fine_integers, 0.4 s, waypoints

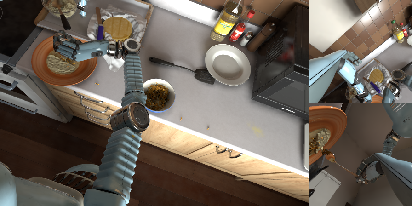R 563 180 184, 44 89 14, -90 44 7, 0, tips 15 80 126, 24 92 127, 6 92 127, -11 89 121, -27 92 106. L 597 48 383, 0 0 -100, -100 0 0, 108, tips 16 -23 126, 25 -155 127, 6 -155 127, -11 -156 122, -28 -156 103. Camera 184 -206 785, 40 -1 -92, 32 -94 15
56289,17956,18353,-7513,13054,9590,0,1522,7962,12605,2378,9177,12675,576,9222,12678,-1131,8931,12075,-2715,9248,10613,59693,4754,38305,22209,-22208,-12,10800,1614,-2287,12635,2486,-15522,12732,649,-15515,12728,-1135,-15586,12243,-2795,-15575,10309

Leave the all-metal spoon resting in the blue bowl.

51124,17390,21190,-11039,9963,8020,24,1807,9993,11706,2129,7769,12077,555,8640,12414,-1101,8619,12018,-2705,9247,10616,59686,4754,38310,22212,-22212,-9,10800,1614,-2287,12635,2486,-15522,12732,649,-15515,12728,-1135,-15586,12243,-2795,-15575,10309
